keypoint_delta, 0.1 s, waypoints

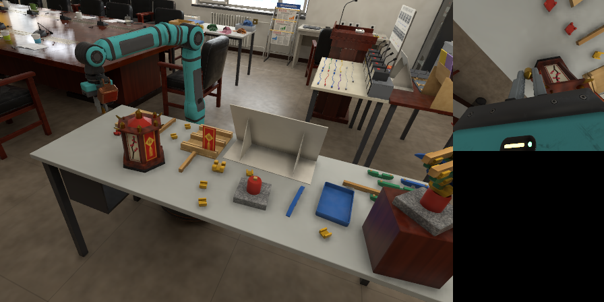R -495 513 1033, 1 100 0, 67 -1 74, 17. Camera 1518, 4 56 83, 100 -7 0

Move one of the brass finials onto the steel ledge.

R481550508505499516490500482
